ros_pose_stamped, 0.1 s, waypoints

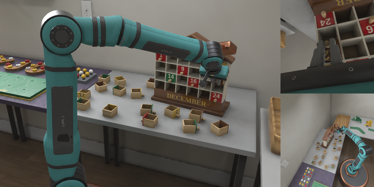R 643 -374 189, 67 3 -74, -5 100 0, 13. Base. Camera -515 -685 671, 77 47 -43, 52 -85 1
pose: {position: {x: 0.6430, y: -0.3736, z: 0.1890}, orientation: {x: -0.023, y: 0.932, z: 0.008, w: 0.361}}
gripper: {position: 0.0125}
base: {forward: 0.0000, left: 0.0000, turn_left: 0.000}

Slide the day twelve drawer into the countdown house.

pose: {position: {x: 0.6653, y: -0.3717, z: 0.1870}, orientation: {x: -0.022, y: 0.906, z: 0.011, w: 0.422}}
gripper: {position: 0.0096}
base: {forward: -0.0001, left: -0.0002, turn_left: 0.000}
